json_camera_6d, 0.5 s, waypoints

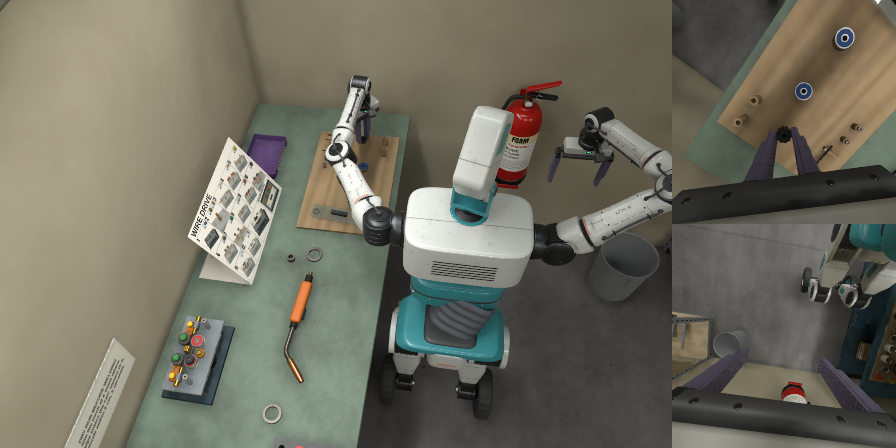R 755 -142 1724, 7 57 82, -98 -10 16, 128. L 103 -330 2073, 7 57 82, -82 51 -28, 27. Base. Camera 1600, -7 -57 -82
{"right": {"position": [0.755, -0.142, 1.724], "rotation": [-0.175, 0.813, -0.555, -0.982, -0.103, 0.160], "gripper": 0.128}, "left": {"position": [0.103, -0.330, 2.073], "rotation": [0.574, 0.645, -0.504, -0.815, 0.506, -0.281], "gripper": 0.027}, "base": [0.000, 0.000, 0.000]}

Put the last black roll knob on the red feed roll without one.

{"right": {"position": [0.755, -0.142, 1.724], "rotation": [-0.175, 0.813, -0.555, -0.982, -0.103, 0.160], "gripper": 0.128}, "left": {"position": [0.102, -0.331, 2.072], "rotation": [0.574, 0.645, -0.505, -0.816, 0.505, -0.282], "gripper": 0.000}, "base": [-0.001, 0.000, 0.004]}
